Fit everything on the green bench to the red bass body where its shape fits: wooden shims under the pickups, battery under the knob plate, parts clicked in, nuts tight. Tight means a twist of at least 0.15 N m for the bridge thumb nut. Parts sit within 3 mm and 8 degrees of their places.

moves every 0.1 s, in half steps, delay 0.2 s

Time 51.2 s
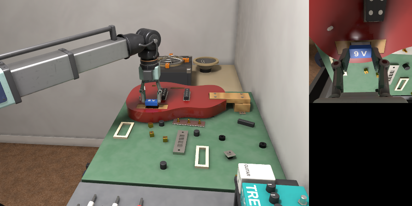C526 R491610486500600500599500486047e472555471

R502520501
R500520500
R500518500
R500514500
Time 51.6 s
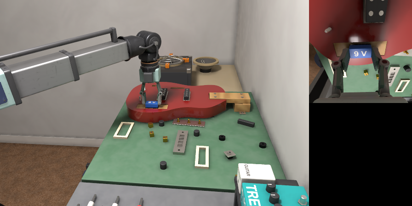C526 R492613486500600500599500486047e472557471

R500510500
R500506500
hold
R500502500
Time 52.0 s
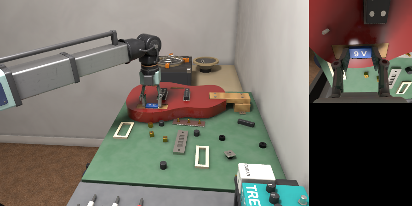C526 R492615486500600500599500486047e472559471

hold
hold
R500500500500500500510
R500500500500500500509
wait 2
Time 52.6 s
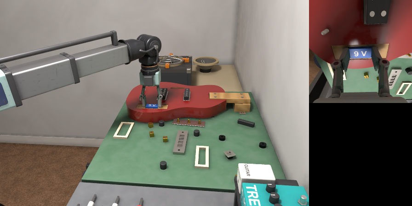C526 R492615486500600500599500486047e472559471

hold
hold
R500494500
R501484498
R517474492500500500464
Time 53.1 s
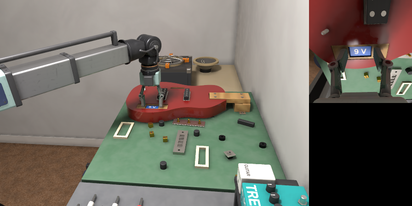C526 R492615486500600500599500486056e472559471

R542468482
R574472469
R603480455
R623494445
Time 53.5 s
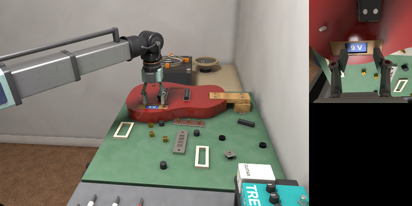C526 R497611484500600500599500486039e477555469

R631508442
R623522445
R603534453
R573540466
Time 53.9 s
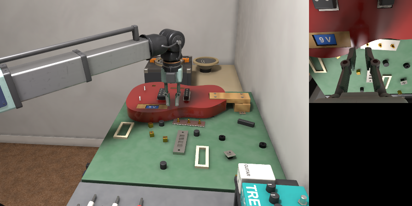C526 R516611476500600500599500486020e495556462

R542540482
R519534491
R506526496
R501516498
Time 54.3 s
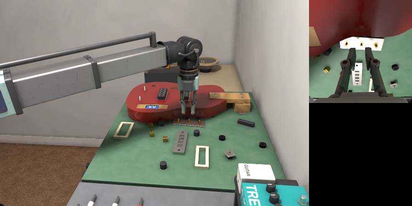C526 R526617471500600500599500486020e504561459

hold
hold
hold
R499510502
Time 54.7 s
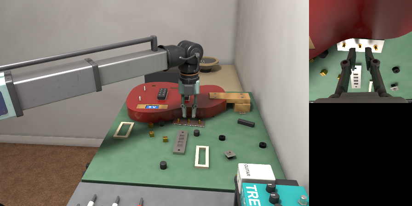C526 R526619471500600500599500486020e504563459

R498522504
R498530504
R499532502
R500526500
R500520500
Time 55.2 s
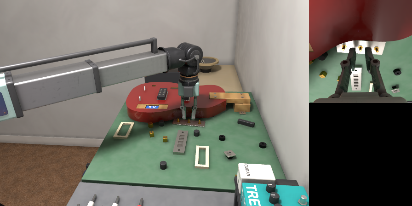C526 R525622472500600500599500486020e504566459

hold
hold
hold
R500500500500500500480
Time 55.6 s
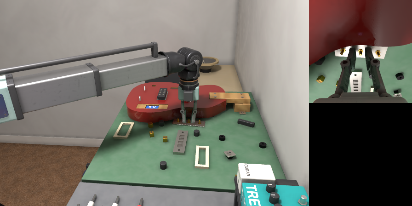C526 R525625472500600500599500486020e504568459

hold
hold
hold
hold
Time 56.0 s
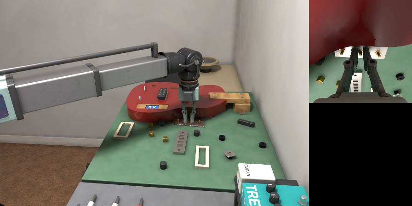C526 R525626472500600500599500486005e504568459

hold
R500492500
R500480500
R500458500
R500434500
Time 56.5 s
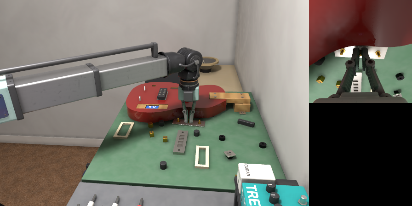C526 R525625472500600500599500486005e504568459

R488416503
R466408515500496500500
R436416528500494500500
R405426544500490500500
